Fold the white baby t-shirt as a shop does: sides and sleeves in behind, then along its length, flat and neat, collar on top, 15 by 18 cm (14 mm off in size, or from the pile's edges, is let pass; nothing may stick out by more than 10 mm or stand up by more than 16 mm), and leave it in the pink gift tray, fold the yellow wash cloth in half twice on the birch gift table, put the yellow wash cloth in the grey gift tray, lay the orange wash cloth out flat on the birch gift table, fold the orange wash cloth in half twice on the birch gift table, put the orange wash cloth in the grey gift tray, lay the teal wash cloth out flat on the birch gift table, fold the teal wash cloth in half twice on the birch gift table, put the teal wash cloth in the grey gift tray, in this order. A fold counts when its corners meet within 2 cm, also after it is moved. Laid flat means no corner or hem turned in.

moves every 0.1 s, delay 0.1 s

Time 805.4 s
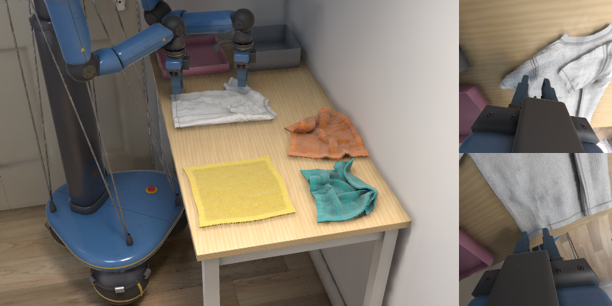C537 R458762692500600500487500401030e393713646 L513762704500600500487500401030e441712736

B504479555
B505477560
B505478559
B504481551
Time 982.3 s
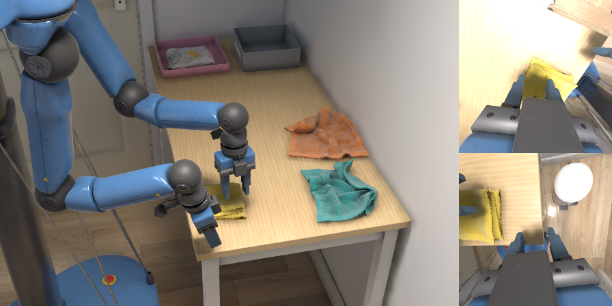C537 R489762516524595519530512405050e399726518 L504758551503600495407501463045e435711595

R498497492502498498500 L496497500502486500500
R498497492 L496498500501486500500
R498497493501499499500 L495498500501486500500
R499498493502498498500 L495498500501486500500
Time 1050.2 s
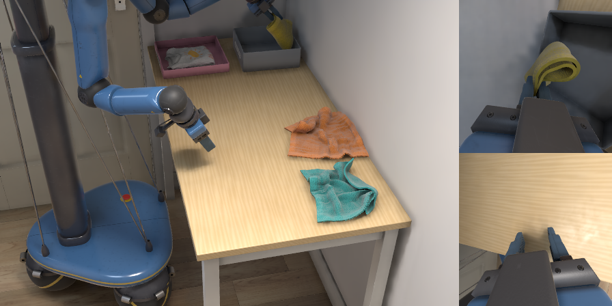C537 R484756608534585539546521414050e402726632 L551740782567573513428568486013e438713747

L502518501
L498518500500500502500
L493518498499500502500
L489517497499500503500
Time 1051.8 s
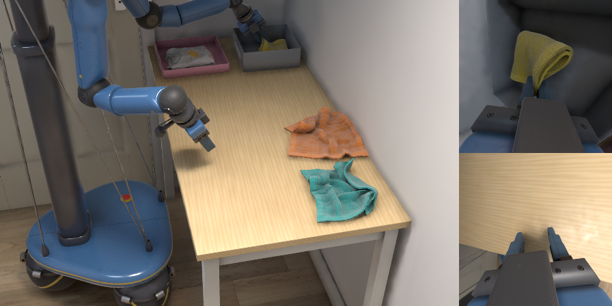C537 R484756608534585539546521414050e402726632 L539762780555583511419556484013e432717745

hold
L500500500500500500525
hold
hold
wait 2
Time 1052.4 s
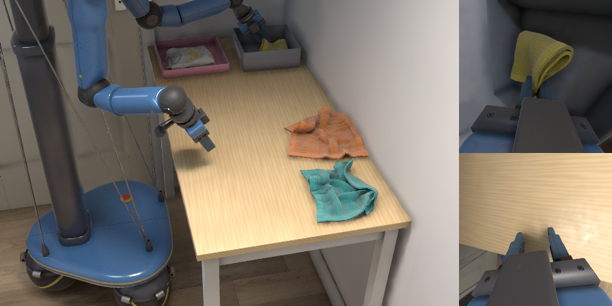C537 R484756608534585539546521414050e402726632 L539762780555583511419556484023e432717745

hold
hold
hold
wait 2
L497497499
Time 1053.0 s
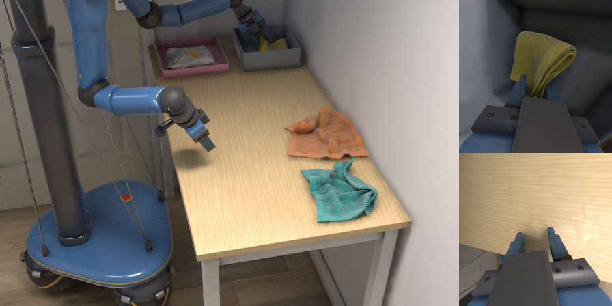C537 R484756608534585539546521414050e402726632 L539762780555583511419556484038e432717745

L495494499
L493490499500500501500
L492487498
L491486498
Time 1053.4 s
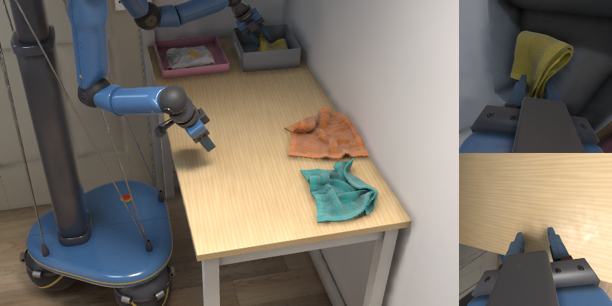C537 R484756608534585539546521414050e402726632 L537760780554583511418556484038e431718745

L491485498500500501500
L491484498499500502500
L491483498499500503500
L492483498499500505500
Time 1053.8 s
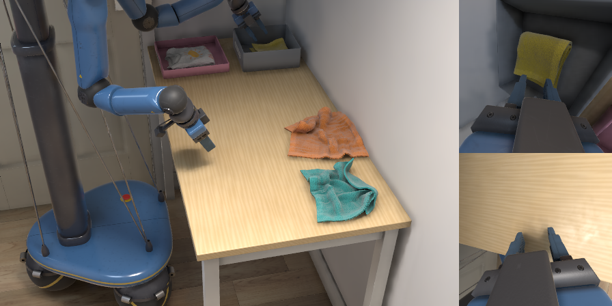C537 R484756608534585539546521414050e402726632 L533753779553584511418554484038e429719744

L493482498499500506500
L494482499499500507500
L495483499498500508500
L496483499498500509500
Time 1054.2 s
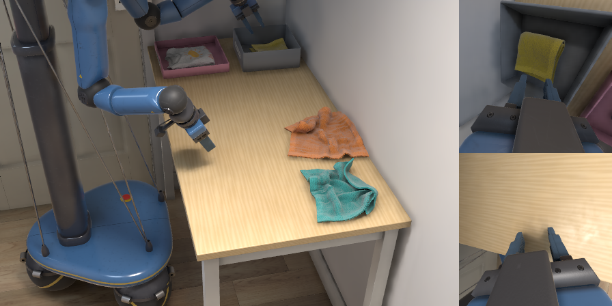C537 R484756608534585539546521414050e402726632 L530745778546588509413547483038e431717745

L497486500498500510500
L499489500498500509500
L500492500498500507500
L500495500
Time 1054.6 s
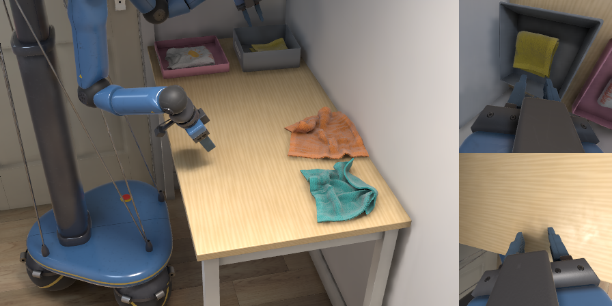C537 R484756608534585539546521414050e402726632 L529739778533594507408534482038e439712748

L500498500500500501500
hold
hold
L500504504500500501504
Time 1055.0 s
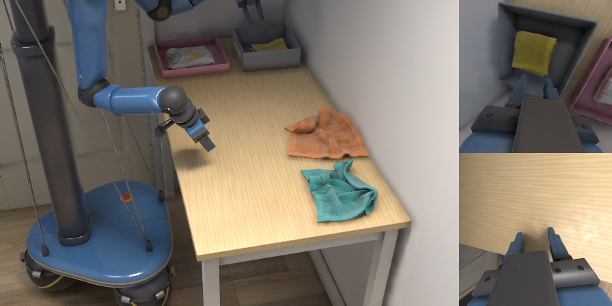C537 R484756608534585539546521414050e402726632 L529738778530595506407531482038e441711748

L501508508499500503500
L502511512499500505500
L503515514499500506500
L502519514499500507500
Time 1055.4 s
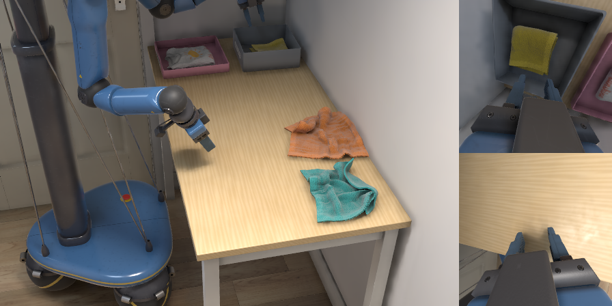C537 R484756608534585539546521414050e402726632 L529742782525597505405525481042e443709750

L501522513499500507500
L500523510499500505500
L499523508499500503500
L499523506499500502500
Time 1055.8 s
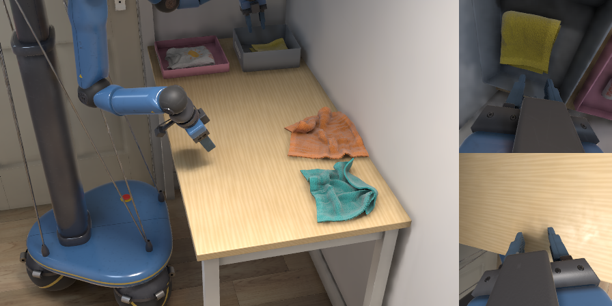C537 R484756608534585539546521414050e402726632 L530753787515599503403516481042e448705754

L499521504500500502500
L499517502
L500512501500500501500
L500506500
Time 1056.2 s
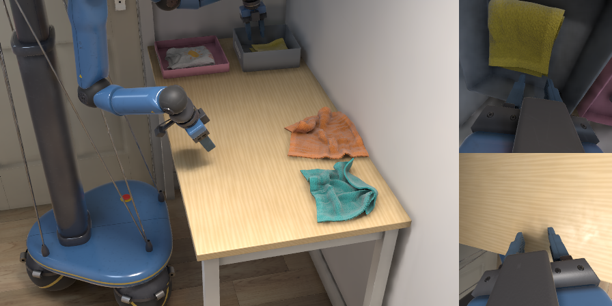C537 R484756608534585539546521414050e402726632 L529761789513599503403513481042e448704755

L500501500
hold
hold
L500503501
L501506501
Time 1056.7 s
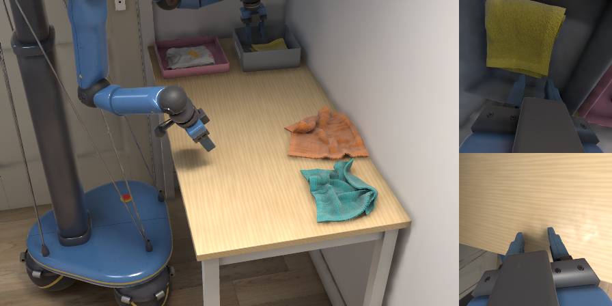C537 R484756608534585539546521414050e402726632 L529762789513599503403513481042e449703755

L501509501
L502512501
L502513501
L501512501
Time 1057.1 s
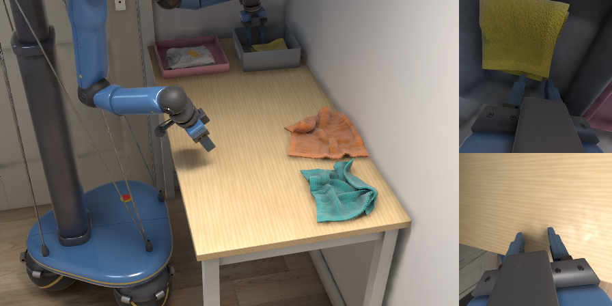C537 R484756608534585539546521414050e402726632 L530766789513599502403513481042e450703755

L500510500
L500508500
hold
L500501500
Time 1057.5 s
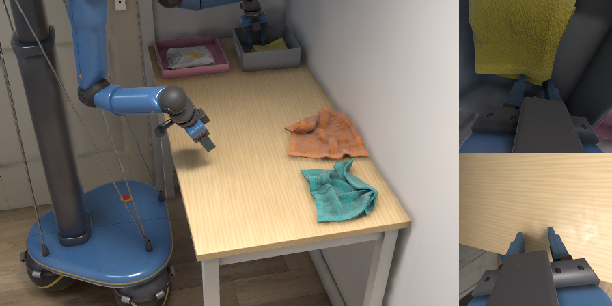C537 R484756608534585539546521414050e402726632 L530770789513599503403513481042e450702756

hold
hold
L501501500500500500497
L502500500
L503500500
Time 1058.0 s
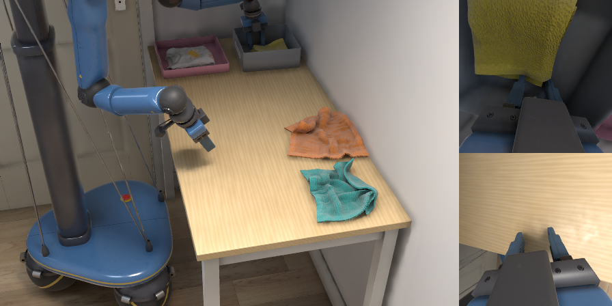C537 R484756608534585539546521414050e402726632 L531771789513599503403513481042e451701756

L503500501500500500496
L503500501
L503500501500500500497
L503500500
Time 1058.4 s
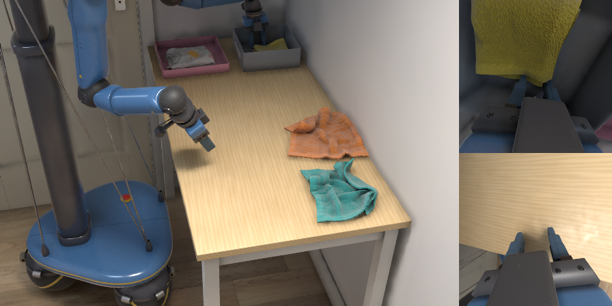C537 R484756608534585539546521414050e402726632 L532770790513599502403513481034e452700756

L502500500500500500497
L502500501
L503500501500500500497
hold
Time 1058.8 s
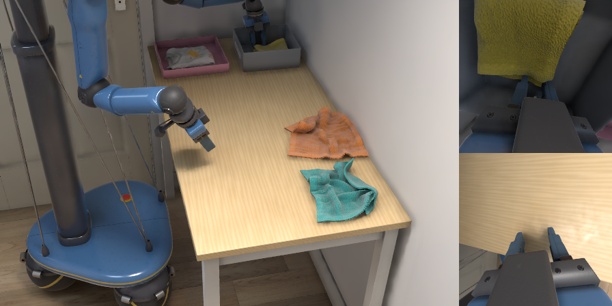C537 R484756608534585539546521414050e402726632 L533770790513599502403513481029e453699757

L502500500500500500497
L502500500
L501500500500500500497
hold
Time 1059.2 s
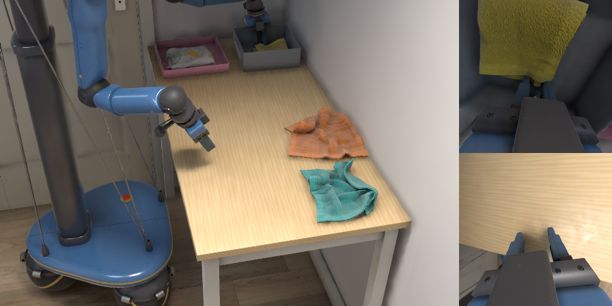C537 R484756608534585539546521414050e402726632 L534770790513599502403513481023e454698757

L499501500500500500497
hold
L500500500500500500497
L500500500
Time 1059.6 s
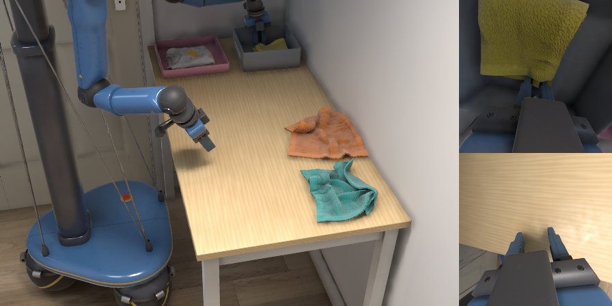C537 R484756608534585539546521414050e402726632 L534770790513599502403513481017e454698757

L500500500500500500497
hold
L499501500500500501497
hold
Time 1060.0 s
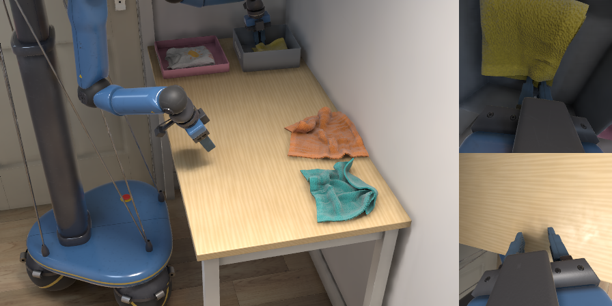C537 R484756608534585539546521414050e402726632 L534770790513599502403513481012e454698757

L500500500500500500497
hold
L500501500500500500497
hold
